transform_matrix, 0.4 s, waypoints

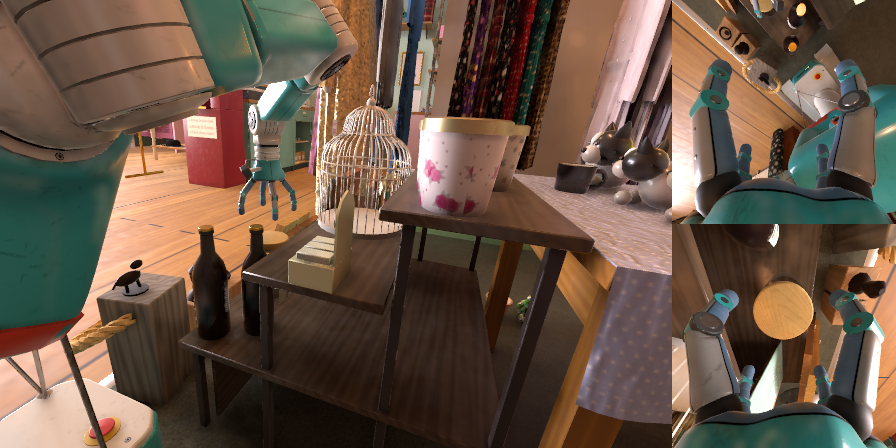R 612 -85 258, 0 -1 -100, 71 71 0, 119, tips 0 -66 123, 66 0 123, 0 66 123, -65 0 123. L 419 1 617, 0 0 -100, 0 -100 0, 126, tips 0 73 123, 73 0 123, 0 -73 123, -73 0 123. Camera -36 -494 478, 90 31 -32, 34 -94 6
right matrix: -0.707 0.707 0.002 0.612 0.707 0.707 -0.008 -0.085 -0.008 -0.004 -1.000 0.258; gripper: 0.119; thumb: 0.000 -0.066 0.123; index: 0.066 0.000 0.123; middle: 0.000 0.066 0.123; ring: -0.065 0.000 0.123
left matrix: 1.000 0.001 0.002 0.419 0.001 -1.000 0.005 0.001 0.002 -0.005 -1.000 0.617; gripper: 0.126; thumb: 0.000 0.073 0.123; index: 0.073 0.000 0.123; middle: 0.000 -0.073 0.123; ring: -0.073 0.000 0.123

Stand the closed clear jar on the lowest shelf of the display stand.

right matrix: -0.708 0.706 -0.001 0.612 0.706 0.708 -0.011 -0.085 -0.007 -0.009 -1.000 0.278; gripper: 0.118; ring: -0.066 0.000 0.123
left matrix: 1.000 0.001 0.002 0.419 0.001 -1.000 0.005 0.001 0.002 -0.005 -1.000 0.616
